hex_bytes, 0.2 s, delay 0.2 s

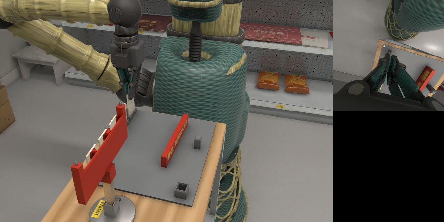R -105 499 840, 0 100 0, 96 0 -28, 3. Camera 588, 0 56 83, 100 0 0

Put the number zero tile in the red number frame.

7978205CF800800800FFF
